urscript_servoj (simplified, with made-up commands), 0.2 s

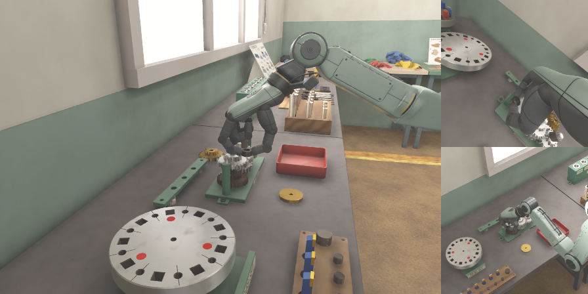R joints -8 6 111 10 -80 -7, 585 131 115, 0 8 -100, 95 31 2, 9, tips 22 36 128, 24 74 131, 8 54 75, -14 52 67. Torso joints 743. Base. Camera 417 767 395, 32 -87 -37, -94 -34 -1
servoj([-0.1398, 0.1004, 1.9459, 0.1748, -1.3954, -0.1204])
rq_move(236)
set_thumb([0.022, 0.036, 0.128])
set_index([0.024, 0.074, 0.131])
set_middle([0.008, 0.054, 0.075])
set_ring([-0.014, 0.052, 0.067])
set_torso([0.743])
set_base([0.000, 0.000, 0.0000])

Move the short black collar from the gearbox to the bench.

servoj([-0.2582, 0.0543, 1.9530, 0.1087, -1.3376, -0.0170])
rq_move(255)
set_thumb([0.023, 0.041, 0.127])
set_index([0.024, 0.068, 0.128])
set_middle([0.008, 0.053, 0.076])
set_base([0.000, 0.000, -0.0001])
